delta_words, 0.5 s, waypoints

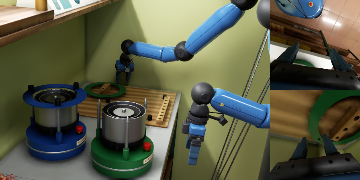R -39 642 1818, -11 94 32, -94 0 -33, 47. L 225 619 1022, -6 100 0, -8 0 -100, 94. Base. Camera 719, 2 36 93, 100 -5 0

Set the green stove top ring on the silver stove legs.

R down 1 away 9 cw 1 L right 0 B500500500
